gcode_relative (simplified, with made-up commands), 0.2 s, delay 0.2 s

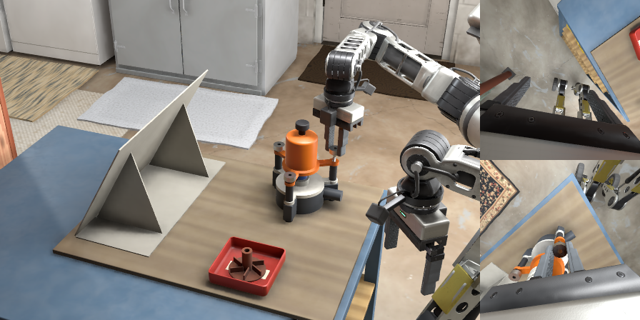R 333 -285 157, 0 0 -100, -44 90 0, 25. L 434 212 233, 0 0 -100, 0 -100 0, 110. Base. Camera 949 947 963, -25 -81 -52, -95 30 -1

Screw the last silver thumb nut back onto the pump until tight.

T1 G91 G1 X1.0 Y-0.2 Z-5.2 A0.0 B0.0 C0.0 S0.0
